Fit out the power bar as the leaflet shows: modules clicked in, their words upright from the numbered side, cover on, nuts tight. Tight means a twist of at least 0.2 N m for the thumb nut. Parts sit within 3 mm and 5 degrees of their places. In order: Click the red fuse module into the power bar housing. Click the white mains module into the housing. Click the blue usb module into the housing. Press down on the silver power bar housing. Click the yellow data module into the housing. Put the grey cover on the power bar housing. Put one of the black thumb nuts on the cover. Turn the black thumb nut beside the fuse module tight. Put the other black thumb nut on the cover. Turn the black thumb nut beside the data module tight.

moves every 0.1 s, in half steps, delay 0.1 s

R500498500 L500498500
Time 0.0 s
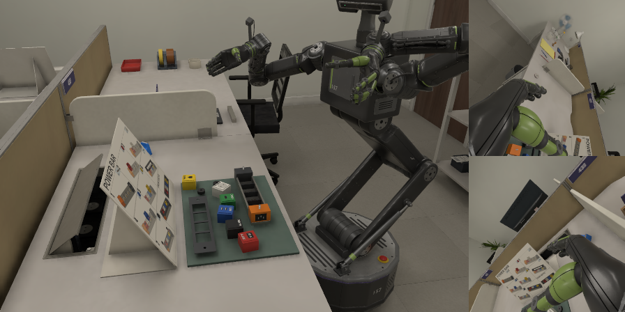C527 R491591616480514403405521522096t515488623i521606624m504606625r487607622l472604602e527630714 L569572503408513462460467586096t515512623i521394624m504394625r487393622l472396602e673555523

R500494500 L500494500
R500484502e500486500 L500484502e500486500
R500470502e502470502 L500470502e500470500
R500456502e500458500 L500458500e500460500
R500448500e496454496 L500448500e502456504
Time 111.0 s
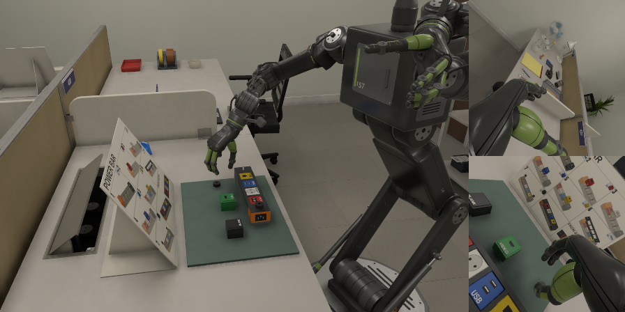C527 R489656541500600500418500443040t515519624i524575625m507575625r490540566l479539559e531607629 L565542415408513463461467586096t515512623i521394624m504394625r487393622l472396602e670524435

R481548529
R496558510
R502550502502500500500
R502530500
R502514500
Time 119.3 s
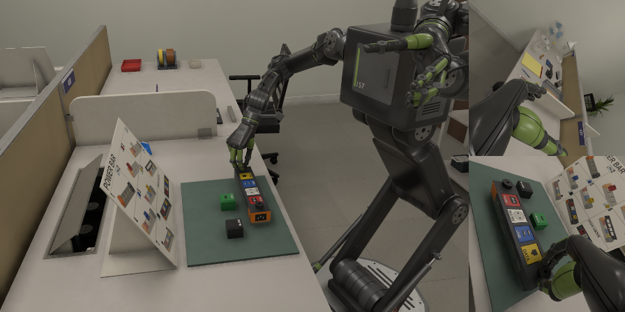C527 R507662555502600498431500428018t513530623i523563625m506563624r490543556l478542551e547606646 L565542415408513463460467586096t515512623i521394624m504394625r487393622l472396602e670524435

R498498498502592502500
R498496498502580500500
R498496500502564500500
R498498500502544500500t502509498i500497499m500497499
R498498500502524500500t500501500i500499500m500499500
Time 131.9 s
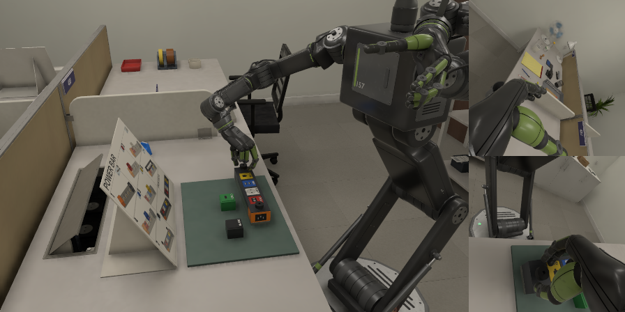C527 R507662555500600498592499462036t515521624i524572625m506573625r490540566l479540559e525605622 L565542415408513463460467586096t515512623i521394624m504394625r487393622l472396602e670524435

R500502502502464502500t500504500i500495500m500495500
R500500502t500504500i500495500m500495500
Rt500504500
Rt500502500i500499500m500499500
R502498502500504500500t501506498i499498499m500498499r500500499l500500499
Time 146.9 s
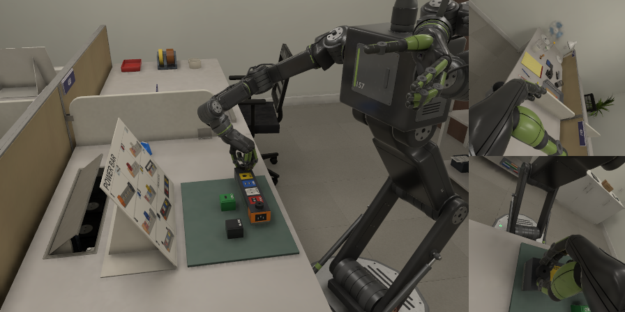C527 R507663555500600499597500474018t515530624i523564625m507562624r490540562l479539556e524607616 L565542415408513463460467586096t515512623i521394624m504394625r487393622l472396602e670524435

R502498502498596500500t502514496r500500497l500500498
R502498502498602500500m500494498r500500497l500500498
R502498502500602500500
R502498502500600500500
R502498502498598502500i499495499r499501498l500501498
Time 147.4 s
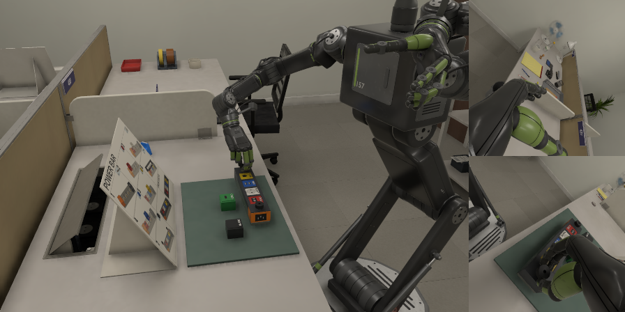C527 R507663555501600500537500407018t514530624i523564624m506562625r491540559l479540553e535605636 L565542415408513463460467586096t515512623i521394624m504394625r487393622l472396602e670524435

R502498500498590502500e538484546
R504498500498584500500e544514530
R504498498498582500500t503513496r500502499l500501499e555550513
R504498498500586500500e568584493
R502498498500594500500e569596473
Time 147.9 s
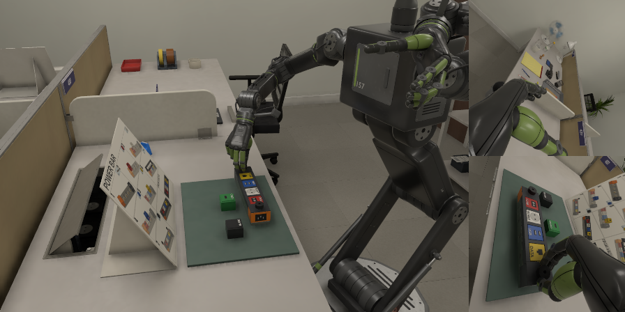C527 R507663555501600499457500410018t514529624i523563625m506562625r490542556l478541551e547606646 L565542415408513463460467586096t515512623i521394624m504394625r487393622l472396602e670524435

R502498500500600502500
R502498500502600502500
R502498498502594500500
R500498498502582500500
R500498500502566502500
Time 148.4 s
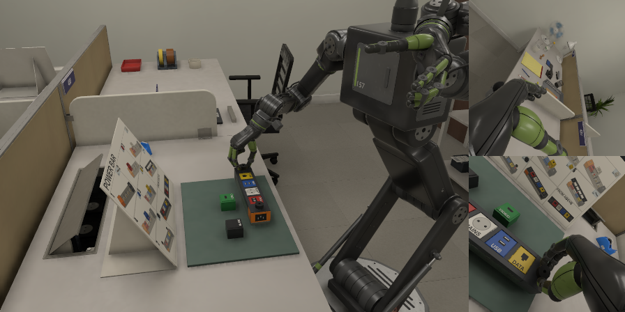C527 R507663555501600498403501477018t514530623i523564625m506562625r490542556l478542551e561630633 L565542415408513463460467586096t515512623i521394624m504394625r487393622l472396602e670524435

R502498500502548502500t502509498i500496499m500495498
R500498498502528500500t500502500i500499500m500499500
R500496498500506500500t500498500i500501500m500502500
R500494500500476500500t500497500i500504500m500504500
R500494500500446500500t501494500i500507500m500509500r500500501l500500501
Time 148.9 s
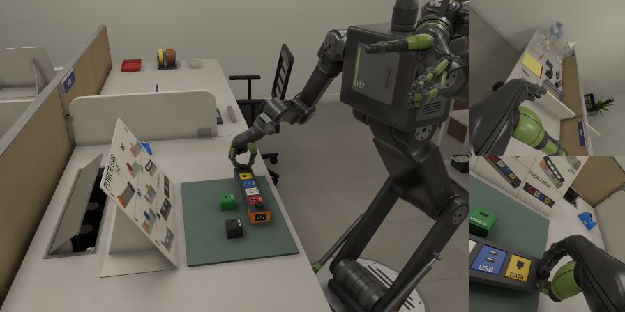C527 R507663555500600498400501503021t514528624i523565625m506564625r490542556l478542551e564638621 L565542415408513463460467586096t515512623i521394624m504394625r487393622l472396602e670524435

R500496502500420500500t501492500i500507500m500510500r500500503l500499504
R500498502500404500500t501495500i500505500m500507500r500499503l501497504
R500498502500398500500i500503500r500498507l500499504
R498498502498400500500
R498498500498406500500r500500504l500500502e440406541
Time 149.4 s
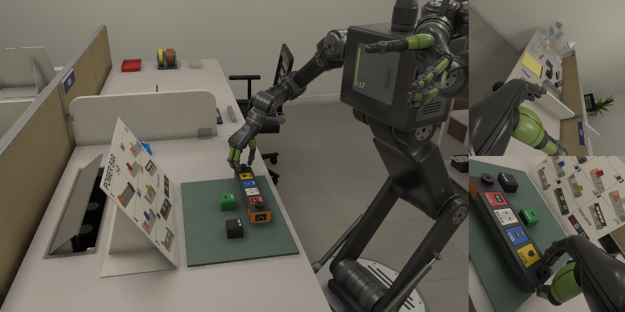C527 R507663555501600500429500429037t515521624i523573625m506574625r490541562l478540555e557621641 L565542415408513463460467586096t515512623i521394624m504394625r487393622l472396602e670524435

R498498498498410500500r500500502e431408519
R498498502500412500500r500500502l500500502e440432501
R496498504500416500500l500500502
R500498502498412498500
R502498500498404498500l501500501
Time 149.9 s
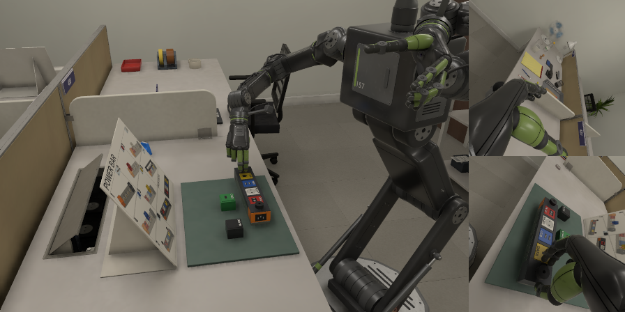C527 R507663555500600500505500400037t515521624i523573625m506574625r490540566l478540558e542603644 L565542415408513463460467586096t515512623i521394624m504394625r487393622l472396602e670524435

R502498498500398500500l501500501
R502498498500396500500
R502498500502398500500
R500498500502398500500
R500500500502408500500t500509500i500491500m500490500e458496426
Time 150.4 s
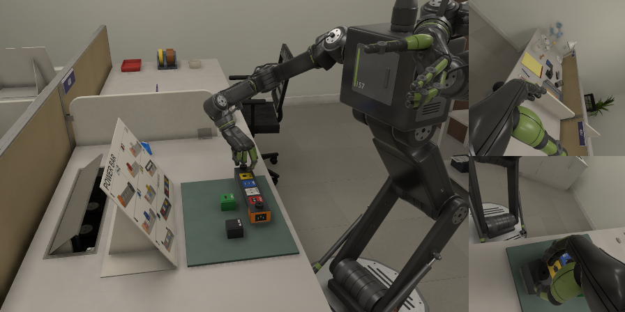C527 R507662555500600498585499447037t515521624i523573625m506574625r490540566l479540559e530609626 L565542415408513463460467586096t515512623i521394624m504394625r487393622l472396602e670524435

R502502502502426500500t500503500i500499500m500498500
R502502504502452500500i500498500m500497500
R502500502502480500500t500502500i500496500m500496500
Ri500496500m500495500
Ri500496500m500495500
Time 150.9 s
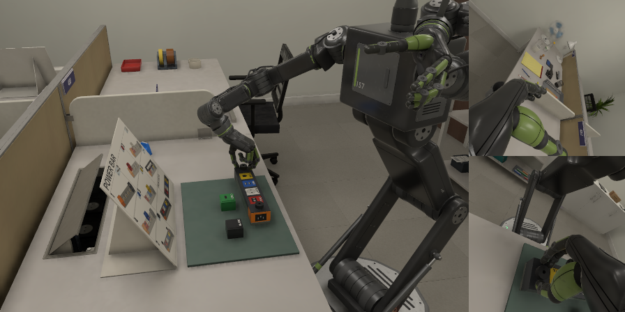C527 R507663555500600499600500492026t515526624i524567625m506567625r490540566l479540559e524609614 L565542415408513463460467586096t515512623i521394624m504394625r487393622l472396602e670524435

Rt500503500i500498500
Rt500501500i500499500
Rt501507498i500497499m500497498r500500498l500500499
R502500502500512500500t501512496i499494498m500494497r500500497l500500497
R502500502500544500500t501513496
R502498502500574502500t501513497i499494499m500494499r500500497
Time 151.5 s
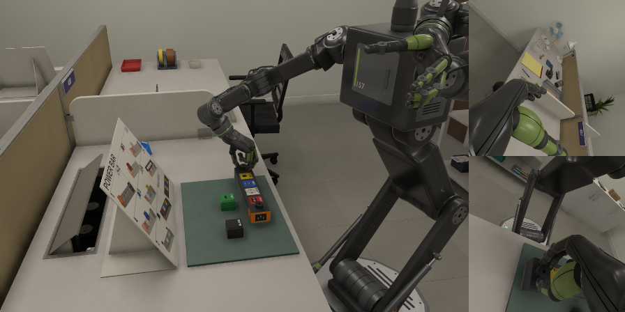C527 R507663555500600499599500488019t515529623i524564625m506563624r490540564l479540558e524609614 L565542415408513463460467586096t515512623i521394624m504394625r487393622l472396602e670524435

R502498502500590502500r500500497l501501498
R502498502498598500500t502513497l501501498
R502500502498602500500m500495498r500500497l501501498
R500500502498602500500l500500498
R500500500498598500500t503511497r500501497l500500498e541470570
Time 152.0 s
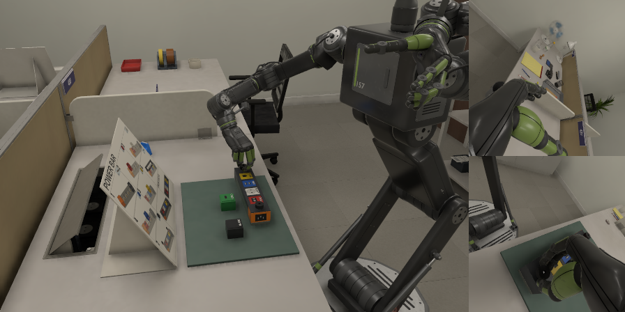C527 R507663555500600500557500418018t514529624i524563625m506562625r490540560l479541554e534608632 L565542415408513463460467586096t515512623i521394624m504394625r487393622l472396602e670524435

R502500500500596502500i499495498l500500498
R504500500500592500500m499496498r500501498l500501498e542492542
R504498500498588500500e557534523
R504498498498592500500t503513497m500495498r499501499e572576500
R502500498500600502500r499501499e575596478
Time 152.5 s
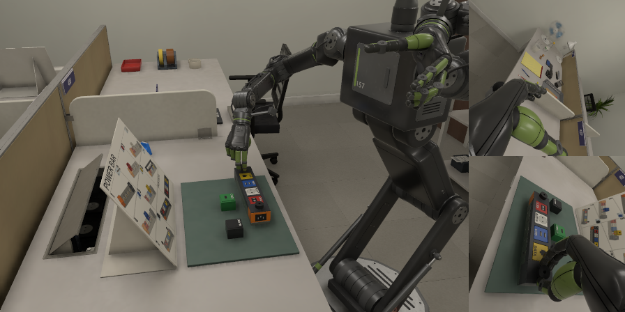C527 R507663555501600499472500404018t514529624i523563625m506562624r490541557l479541552e546606645 L565542415408513463460467586096t515512623i521394624m504394625r487393622l472396602e670524435

R502498500500604502500t504514496i499494499m500494498
R502498500500602502500r500501499
R500498498502594500500
R500498498502586500500
R500498498502570500500t502512497
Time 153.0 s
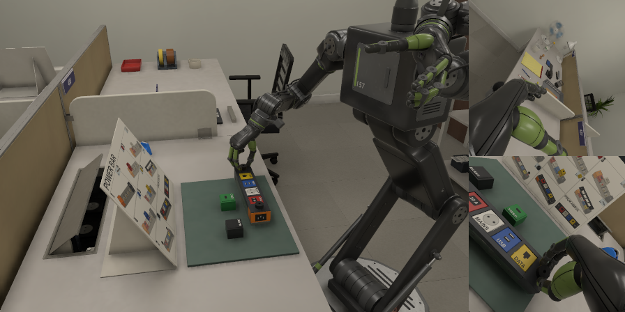C527 R507663556501600498406500465018t515530624i523564625m506562625r490542556l478542551e562630633 L565542415408513463460467586096t515512623i521394624m504394625r487393622l472396602e670524435

R502498498502554500500t502509498i499495499m500496499
R502498498502534500500t501504499i500498499m500498499
Rt500499500i500501500m500501500
R500496500502484500500t500497500i500503500m500503500
R500494500500454500500t501495500i500505500m500505500
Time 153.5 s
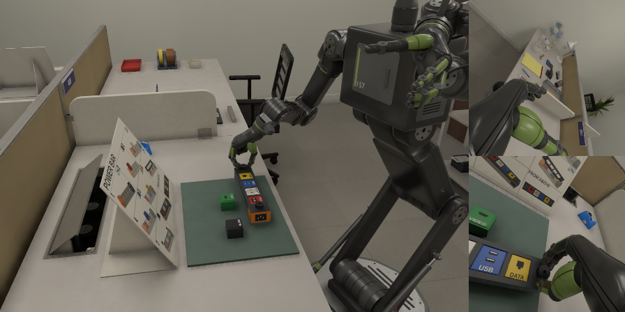C527 R507663555501600498400501507020t514529624i524564625m506563625r490543556l478542551e565640619 L565542415408513463460467586096t515512623i521394624m504394625r487393622l472396602e670524435

R500496500500428500500t501491500i500508500m500510500r500498503l500499503
R500500502500408500500t500494500m500508500r500498506
R500500502500398500500r500498506l501498506
R500498502498398500500r500500503
R500496500498400500500r500500502l500500503
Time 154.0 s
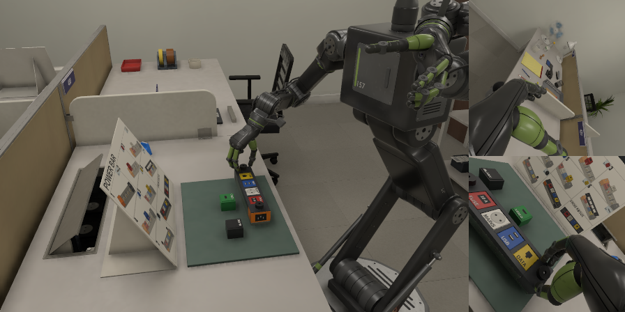C527 R507663555501600500419500441037t515521624i523573625m506573625r490540561l478540555e559625638 L566542415408513463460467586096t515512623i521394624m504394625r487393622l472396602e670524435

R498498498498402500500r500500502l500500502e431408527
R498498500498406500500l500500502e430422505
R496498504500410500500r500500502
R498498502500408498500r500500502
R502498500498402498500r500500502
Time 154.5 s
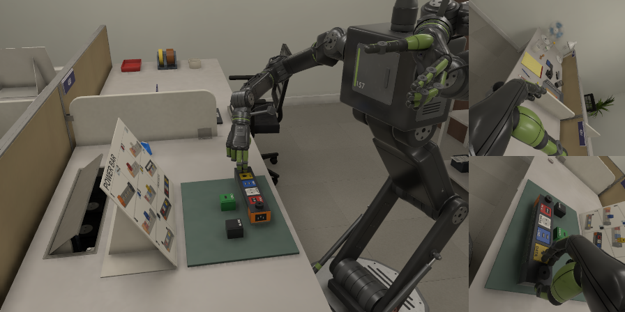C527 R507663555500600500496500400038t515520624i523573625m506573625r490540564l479539559e543605644 L565542415408513463460467586096t515512623i521394624m504394625r487393622l472396602e670524435

R502496500498398500500
R502498498500398500500
R500498498502398500500e446506419
R500498500502398498500
R500498500502410500500t500509500i500495500m501495500
